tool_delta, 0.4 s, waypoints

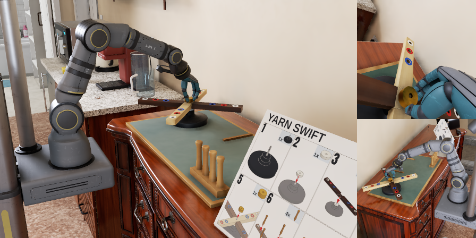R 37 455 1540, 0 100 1, 71 0 70, 19, tips 9 22 103, 14 57 105, 3 50 103. Base. Camera 565, -1 33 94, 100 2 0

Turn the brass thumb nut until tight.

R505500500500500501487t500499500i500501500m500501500 B500500500
